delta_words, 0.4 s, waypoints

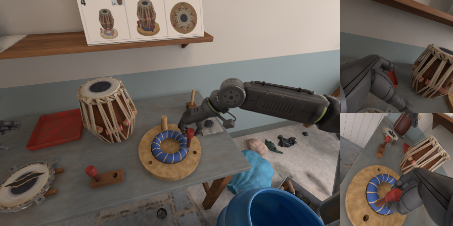R 71 403 327, -1 100 0, -99 -1 12, 22, tips 13 19 104, 18 54 106, 4 54 105, -10 48 102, -24 49 92. L -471 337 268, 75 57 33, 40 0 -91, 81, tips 12 11 103, 18 -87 105, 3 -89 106, -11 -90 102, -23 -88 86. Base. Head -14 43. Camera 1285, 0 68 73, 100 0 0

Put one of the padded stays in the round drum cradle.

R right 26 down 23 away 9 ccw 2 close 15t501512497i499492498m500496499r500501500l500500500 L right 0t500500500i500498500m500500500l500500500 B500500500
